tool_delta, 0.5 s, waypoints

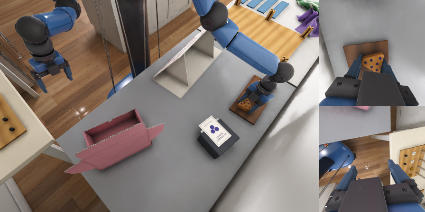R -409 557 399, -16 98 -15, -66 -22 -72, 94. L 411 718 379, -15 98 -9, -53 0 85, 55. Base. Camera 748, 0 89 46, 100 0 0

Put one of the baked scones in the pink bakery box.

R500500500 L570479456484468500495 B500500500
